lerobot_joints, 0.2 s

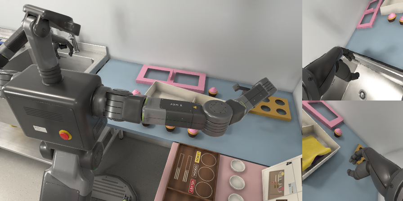R joints 57 88 -59 54 117 -59 -45, 385 -719 115, 0 1 -100, 100 5 0, 24, tips 15 27 125, 24 66 126, 7 67 125, -10 40 66, -21 39 60. L joints 57 62 -32 107 84 -82 -4, 460 288 206, 0 0 -100, -77 64 0, 50, tips 15 -15 125, 24 -79 126, 7 -80 125, -9 -40 66, -21 -39 60. Torso joints 319. Base. Camera -507 -469 857, 73 18 -66, 25 -97 1
{"right_j1.pos": 57.4, "right_j2.pos": 88.3, "right_j3.pos": -59.5, "right_j4.pos": 53.9, "right_j5.pos": 116.9, "right_j6.pos": -58.5, "right_j7.pos": -45.2, "right_grip.pos": 25, "right_thumb_x.pos": 15.2, "right_thumb_y.pos": 27.1, "right_thumb_z.pos": 124.5, "right_index_x.pos": 23.8, "right_index_y.pos": 66.0, "right_index_z.pos": 125.6, "right_middle_x.pos": 6.7, "right_middle_y.pos": 66.7, "right_middle_z.pos": 125.2, "right_ring_x.pos": -9.8, "right_ring_y.pos": 40.0, "right_ring_z.pos": 65.8, "right_little_x.pos": -21.3, "right_little_y.pos": 39.1, "right_little_z.pos": 59.7, "left_j1.pos": 56.8, "left_j2.pos": 61.5, "left_j3.pos": -32.3, "left_j4.pos": 107.4, "left_j5.pos": 84.2, "left_j6.pos": -82.4, "left_j7.pos": -3.6, "left_grip.pos": 52, "left_thumb_x.pos": 14.8, "left_thumb_y.pos": -14.5, "left_thumb_z.pos": 124.5, "left_index_x.pos": 23.8, "left_index_y.pos": -79.4, "left_index_z.pos": 125.7, "left_middle_x.pos": 6.5, "left_middle_y.pos": -79.6, "left_middle_z.pos": 125.4, "left_ring_x.pos": -9.5, "left_ring_y.pos": -40.2, "left_ring_z.pos": 66.0, "left_little_x.pos": -20.9, "left_little_y.pos": -38.7, "left_little_z.pos": 59.9, "t1.pos": 319.3, "forward.pos": 0.0, "left.pos": 0.0, "turn_left.pos": 0.0}

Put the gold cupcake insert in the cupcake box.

{"right_j1.pos": 57.1, "right_j2.pos": 88.5, "right_j3.pos": -59.6, "right_j4.pos": 54.0, "right_j5.pos": 112.6, "right_j6.pos": -54.9, "right_j7.pos": -36.7, "right_grip.pos": 25, "right_thumb_x.pos": 15.2, "right_thumb_y.pos": 27.2, "right_thumb_z.pos": 124.5, "right_index_x.pos": 23.8, "right_index_y.pos": 65.8, "right_index_z.pos": 125.5, "right_middle_x.pos": 6.6, "right_middle_y.pos": 66.7, "right_middle_z.pos": 125.2, "right_ring_x.pos": -9.9, "right_ring_y.pos": 40.1, "right_ring_z.pos": 65.0, "right_little_x.pos": -20.8, "right_little_y.pos": 39.1, "right_little_z.pos": 59.1, "left_j1.pos": 56.8, "left_j2.pos": 61.5, "left_j3.pos": -32.3, "left_j4.pos": 107.4, "left_j5.pos": 84.2, "left_j6.pos": -82.4, "left_j7.pos": -3.6, "left_grip.pos": 52, "left_thumb_x.pos": 15.0, "left_thumb_y.pos": -14.8, "left_thumb_z.pos": 124.5, "left_index_x.pos": 23.8, "left_index_y.pos": -79.5, "left_index_z.pos": 125.7, "left_middle_x.pos": 6.5, "left_middle_y.pos": -79.6, "left_middle_z.pos": 125.3, "left_ring_x.pos": -9.6, "left_ring_y.pos": -40.5, "left_ring_z.pos": 65.4, "left_little_x.pos": -20.6, "left_little_y.pos": -38.6, "left_little_z.pos": 59.9, "t1.pos": 319.3, "forward.pos": 0.1, "left.pos": -0.1, "turn_left.pos": 0.0}
